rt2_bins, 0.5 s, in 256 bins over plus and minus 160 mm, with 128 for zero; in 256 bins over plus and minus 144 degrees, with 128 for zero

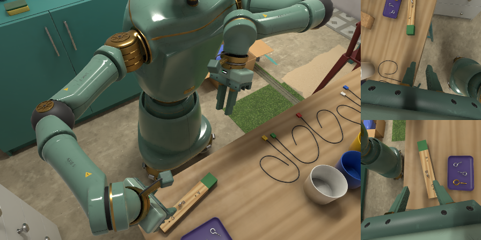R 561 -396 87, -8 50 -86, 99 14 -1, 58. L 462 -117 142, 28 -32 -91, -96 1 -29, 26. Camera 762 -489 699, -48 36 -80, 59 81 0

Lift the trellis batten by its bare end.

0 144 116 124 128 128 128 122 128 128 128 128 128 128 195
